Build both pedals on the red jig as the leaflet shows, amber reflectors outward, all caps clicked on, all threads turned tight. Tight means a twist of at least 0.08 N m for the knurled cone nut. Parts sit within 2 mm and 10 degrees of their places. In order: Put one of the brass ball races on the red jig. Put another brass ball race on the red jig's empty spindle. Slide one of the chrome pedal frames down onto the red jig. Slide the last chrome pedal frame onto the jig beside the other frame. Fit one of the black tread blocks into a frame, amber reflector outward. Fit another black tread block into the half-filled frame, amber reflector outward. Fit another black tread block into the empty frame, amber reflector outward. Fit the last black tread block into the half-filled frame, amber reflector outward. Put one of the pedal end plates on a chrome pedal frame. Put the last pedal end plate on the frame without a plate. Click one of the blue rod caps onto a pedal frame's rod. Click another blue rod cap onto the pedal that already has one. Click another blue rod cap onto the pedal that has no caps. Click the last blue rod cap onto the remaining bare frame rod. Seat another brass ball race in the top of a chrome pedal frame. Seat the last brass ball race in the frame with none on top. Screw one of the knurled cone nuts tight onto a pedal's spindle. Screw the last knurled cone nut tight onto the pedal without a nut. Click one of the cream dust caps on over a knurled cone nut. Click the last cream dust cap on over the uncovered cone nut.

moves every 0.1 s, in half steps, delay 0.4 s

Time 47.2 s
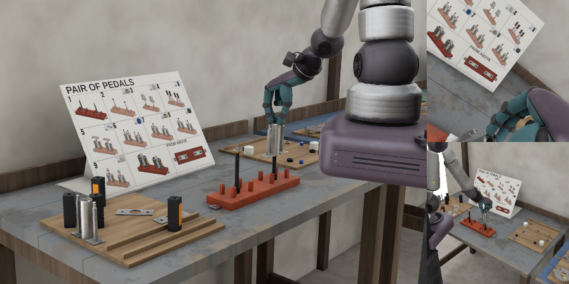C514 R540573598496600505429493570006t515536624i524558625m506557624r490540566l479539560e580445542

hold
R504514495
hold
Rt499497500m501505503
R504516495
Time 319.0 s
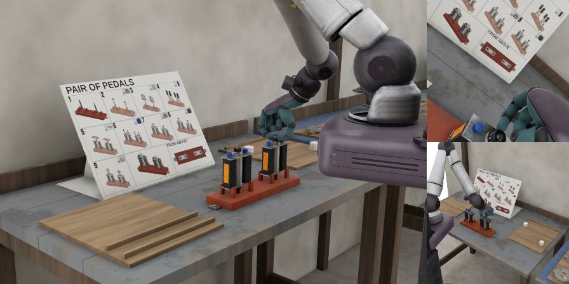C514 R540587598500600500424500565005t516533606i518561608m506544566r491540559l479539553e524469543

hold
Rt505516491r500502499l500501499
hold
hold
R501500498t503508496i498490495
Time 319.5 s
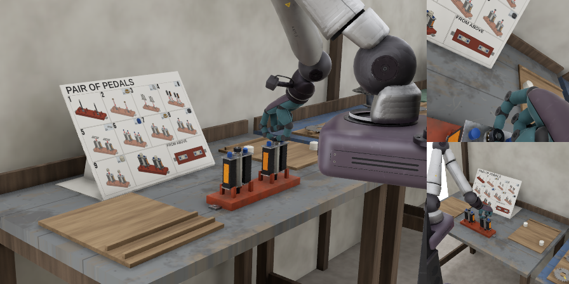C514 R540587599500600500448499585005t516533606i523560608m506545563r490541557l479541551e523467535

R501498498t499500500i500499500r500499501l500499501
Rt500498500i500502500
Rt500495501i501504500
Rt501492501i500507500m500499503r500499502l501500501
Rt501494500i497507499m500500506r500497503l501499504
Ri496504500m500500506r500499506l500499503
Rt501500500m500500506l500499505
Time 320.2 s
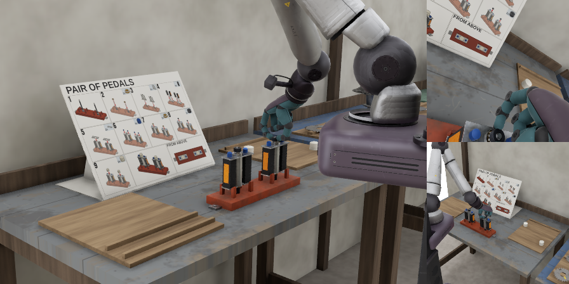C514 R540587598500600500450500587005t515533606i523561608m506545563r490542556l478541551e523467534

Ri498499500m500499505r500500503l500499504
Ri498499500m500499504r500500502l501499504
R502496501m500500503r500500502l500500502
R502492499r500500502
R502488499r500500502l500500501
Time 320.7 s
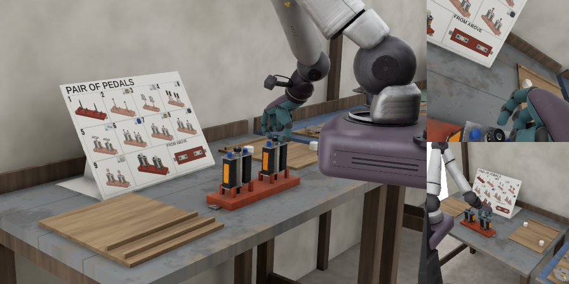C514 R540587598500600500450500587016t516525606i519569608m506544570r490540562l478540555e523467534

R502486499
R502482501
R502476501
R502474501
R502474499
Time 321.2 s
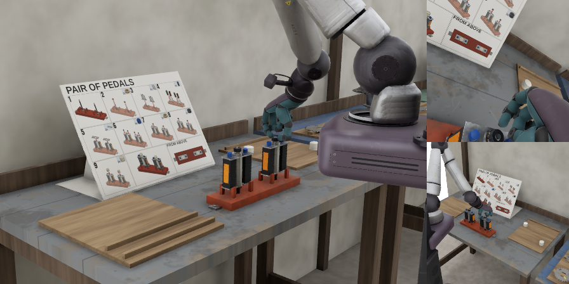C514 R540586598500600500450500587015t517526607i517568608m506544574r490540565l478539559e524466533

R502480499
hold
hold
hold
hold
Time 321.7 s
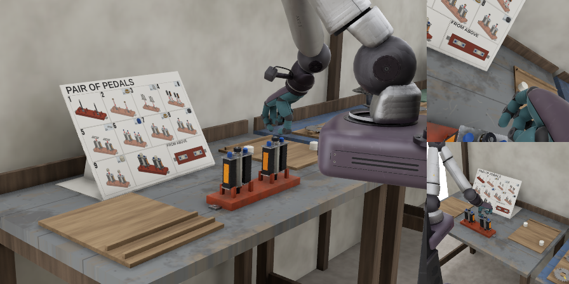C514 R540582598500600500450500587015t517526607i517568608m506544574r490540566l478539560e529461530

Rt500499501i499501502
Rt501494508i498509510
Rt502480516i497523516
Rt501469515i499530513
Rt498470508i500524506
Rt498480501i501515500
Rt497491499
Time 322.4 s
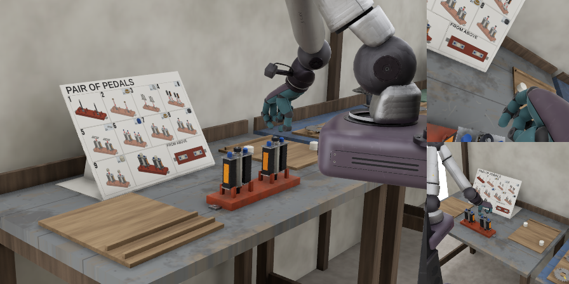C514 R540580598500600500450500587018t517524609i516570612m506544574r490540566l478539560e531459529

Rt499497499
hold
hold
hold
hold
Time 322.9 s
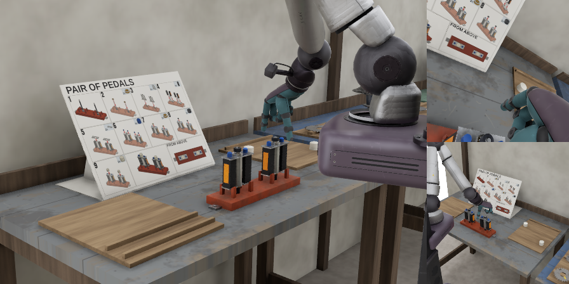C514 R540580598500600500450500587070t516489623i515604624m506544574r490540566l478539560e531459529

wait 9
R501490502t500509502i500496501
R502482509t500517502i500488501
R497476530t500516501i500488500
R494478557t500512500i500492499
R486494590500496500500t500510499i500491499
R483512614500494500500t499512500i499487500
